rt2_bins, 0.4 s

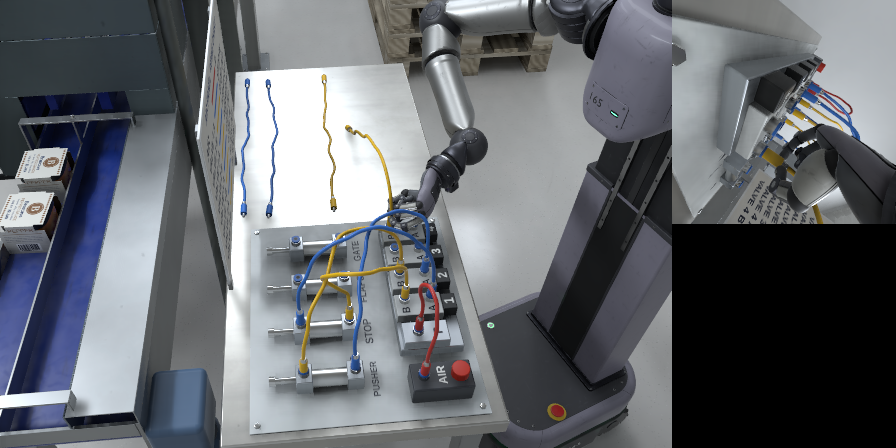R 481 -89 79, 86 -35 -36, 37 93 0, 0, tips 12 30 90, 17 48 92, 5 38 53, -8 36 47. Base. Camera 892 588 893, -29 -62 -73, -91 42 -1

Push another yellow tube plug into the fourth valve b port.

0 129 128 131 128 128 128 255 128 128 128 128 128 128 128 128 128 128 128 128 128 128 128
